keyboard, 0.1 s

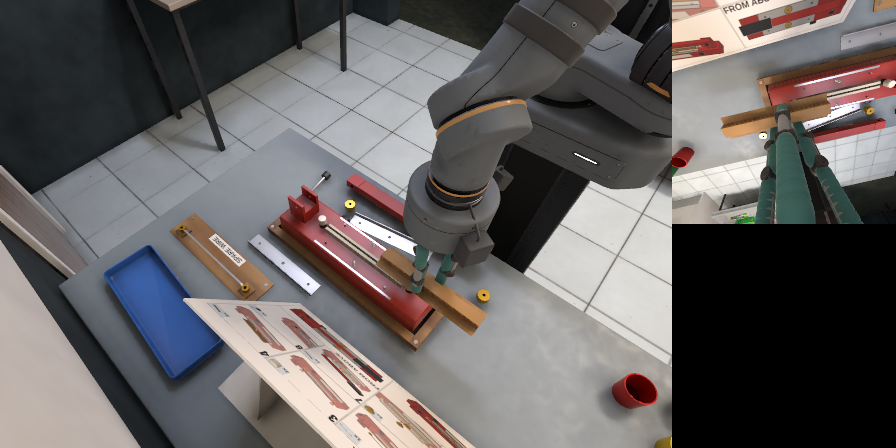R 121 525 290, 0 100 1, -98 0 22, 29. Base. Camera 665, -2 80 59, 100 3 0

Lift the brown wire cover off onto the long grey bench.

> d16 f8 s17 x8
